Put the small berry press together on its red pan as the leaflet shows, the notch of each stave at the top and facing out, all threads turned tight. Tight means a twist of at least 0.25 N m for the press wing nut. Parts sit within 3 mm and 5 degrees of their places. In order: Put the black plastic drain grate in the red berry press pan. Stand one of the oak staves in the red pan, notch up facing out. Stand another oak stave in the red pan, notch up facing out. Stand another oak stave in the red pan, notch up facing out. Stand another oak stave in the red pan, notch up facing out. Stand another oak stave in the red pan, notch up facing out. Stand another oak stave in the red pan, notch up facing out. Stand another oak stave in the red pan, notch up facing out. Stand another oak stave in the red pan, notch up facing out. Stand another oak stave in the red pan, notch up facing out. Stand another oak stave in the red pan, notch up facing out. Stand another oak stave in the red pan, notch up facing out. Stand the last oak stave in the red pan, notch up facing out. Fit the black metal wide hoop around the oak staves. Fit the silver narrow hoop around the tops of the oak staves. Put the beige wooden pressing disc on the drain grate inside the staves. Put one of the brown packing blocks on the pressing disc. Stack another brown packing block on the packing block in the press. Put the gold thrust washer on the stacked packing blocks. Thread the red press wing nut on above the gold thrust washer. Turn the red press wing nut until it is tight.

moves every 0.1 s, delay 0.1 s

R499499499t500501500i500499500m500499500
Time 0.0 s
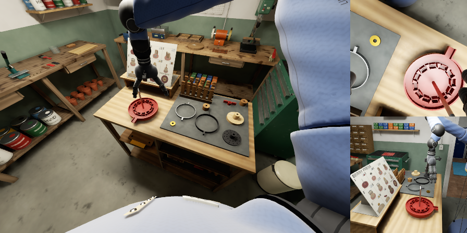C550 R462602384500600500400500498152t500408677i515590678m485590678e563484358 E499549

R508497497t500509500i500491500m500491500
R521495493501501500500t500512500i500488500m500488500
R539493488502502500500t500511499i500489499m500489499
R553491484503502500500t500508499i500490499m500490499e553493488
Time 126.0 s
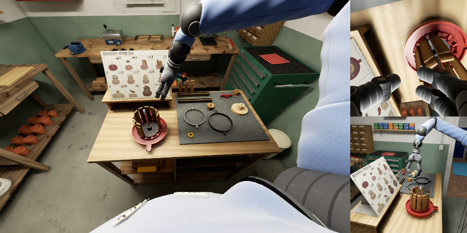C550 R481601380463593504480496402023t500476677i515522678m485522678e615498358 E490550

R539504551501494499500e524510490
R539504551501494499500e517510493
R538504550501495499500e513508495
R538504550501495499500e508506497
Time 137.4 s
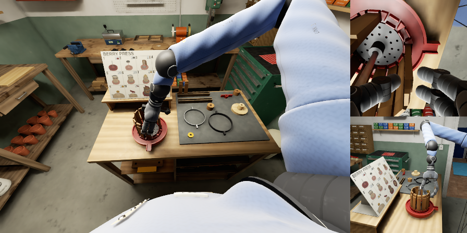C550 R458626338463593493508496400023t500477677i515522678m485522678e587508373 E490550

R499472498
R500455499e511470486
R501443501e515463481
R508448515e528472480
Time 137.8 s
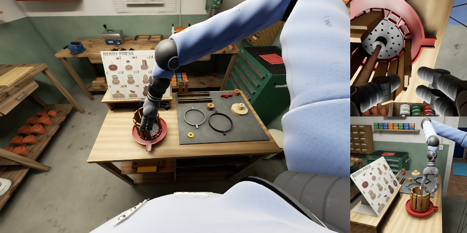C550 R458615338463593494508496400023t500476677i515522678m485522678e589500370 E490550

R518462533
R527481548
R531497555e539511488
R532505557500501499500e534512490
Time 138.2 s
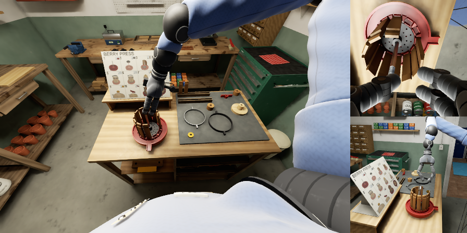C550 R466598351462592493508496400023t500476677i515522678m485522678e604493362 E490550

R532505557e529512490
R531505555e526512491
R532504555e522510492
R532504556e517508494
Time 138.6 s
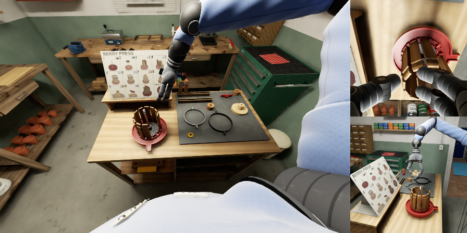C550 R481601379463592493508495400023t500476677i515522678m485522678e618499357 E490550

R532505557e513508496
R532505556501501499500e509507498
R532504556e506506499
R532504556e502505501
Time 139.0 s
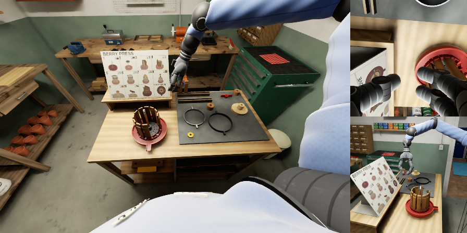C550 R494603400463592493507495400023t500476677i515522678m485522678e621501356 E490550

R532504556502501499500e498504503
R532504556e494504505
R532505556501501499500e489504508
R530510554e486507511
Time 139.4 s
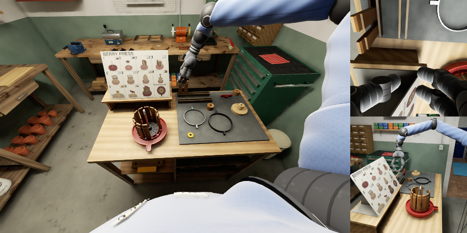C550 R510606428463593493507495400023t500476677i515522678m485522678e619503357 E490550

R527518549e484511513
R517535532e488520513
R507549514e494528512
R501547502e498527509
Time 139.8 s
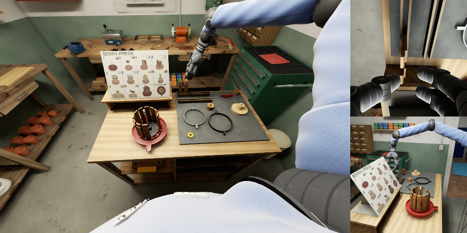C550 R521617445463593493506495400023t500476677i515522678m485522678e615510362 E490550

R499534498e498521507
R498516497e500511503
R497505497501501500500
hold
